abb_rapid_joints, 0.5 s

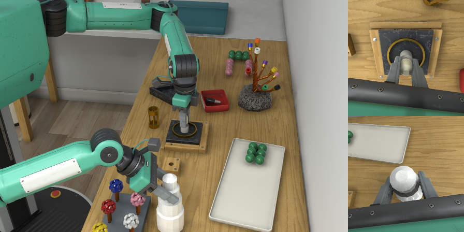R joints 69 24 -66 84 -124 59 18, 778 -30 136, 56 43 -71, 61 -79 0, 48. L joints 76 54 -80 102 -98 90 -117, 588 306 69, 0 0 -100, -27 96 0, 21. Torso joints 629. Camera 1240 -658 924, -48 66 -58, 82 58 -1
T_ROB_R: MoveAbsJ [69.4,24.4,-65.9,83.6,-124.0,58.7,17.9], vmax, fine, tool0;
T_ROB_R: g_MoveTo 47.6;
T_ROB_L: MoveAbsJ [76.2,54.0,-80.2,101.5,-98.3,90.2,-117.4], vmax, fine, tool0;
T_ROB_L: g_MoveTo 20.6;
Set_torso [628.6];

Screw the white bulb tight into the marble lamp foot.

T_ROB_R: MoveAbsJ [69.5,24.5,-65.9,83.9,-124.1,58.8,18.0], vmax, fine, tool0;
T_ROB_R: g_MoveTo 37.2;
T_ROB_L: MoveAbsJ [76.2,54.0,-80.2,101.7,-98.2,90.2,-117.5], vmax, fine, tool0;
T_ROB_L: g_MoveTo 35.6;
